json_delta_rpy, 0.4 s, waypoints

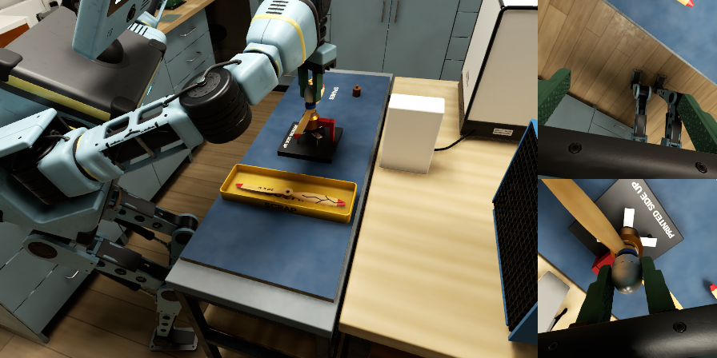R 579 3 159, 1 0 -100, -67 74 0, 29. L 482 298 273, 0 0 -100, 0 -100 0, 110. Base. Camera 502 -753 577, -4 74 -67, 100 -2 -9

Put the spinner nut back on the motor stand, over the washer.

{"right": {"position": {"x": 0.4, "y": -0.4, "z": -8.0}, "grip": 0.00}, "left": {"position": {"x": 0.0, "y": -0.1, "z": 0.0}}}
